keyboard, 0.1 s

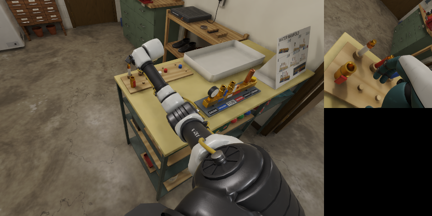R -60 500 707, 7 99 10, -44 -6 89, 51, tips 15 14 124, 24 80 125, 6 80 125, -10 40 66, -22 39 59. Base. Head -50 44. Camera 605, 5 73 68, 100 -6 0

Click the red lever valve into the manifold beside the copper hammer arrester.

B 4 2 1.1
